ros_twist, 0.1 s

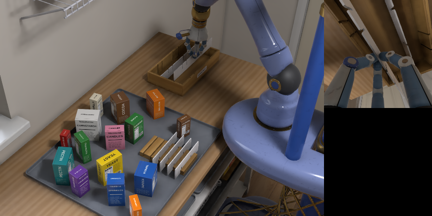R 505 -212 106, 6 1 -100, 48 -88 3, 0, tips 0 -7 146, 9 5 146, -6 3 146. Base. Camera -265 1335 1273, 39 -65 -65, -85 -52 1

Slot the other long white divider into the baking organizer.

twist: {linear: {x: 0.000, y: 0.000, z: 0.000}, angular: {x: 0.00, y: 0.00, z: 0.00}}
gripper: {position: 0.000}
thumb: {thumb_x: 0.000, thumb_y: 0.000, thumb_z: 0.000}
index: {index_x: 0.000, index_y: 0.000, index_z: 0.000}
middle: {middle_x: 0.000, middle_y: 0.000, middle_z: 0.000}
cmd_vel: {linear: {x: 0.000, y: 0.000}, angular: {z: 0.00}}
